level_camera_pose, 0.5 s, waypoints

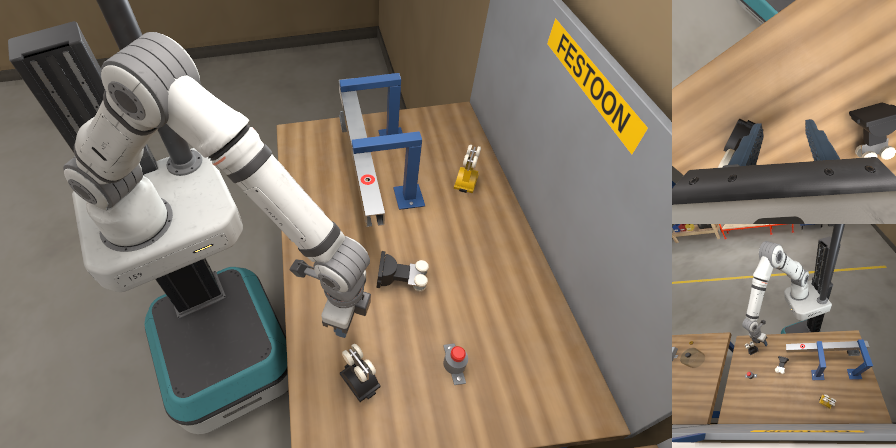R -31 816 412, -1 100 9, 35 -8 93, 53. Base. Camera 1714, -5 78 62, 100 6 0
R492704353499600509535492593053 B500500500

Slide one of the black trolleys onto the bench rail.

R529706389463593508520499598053
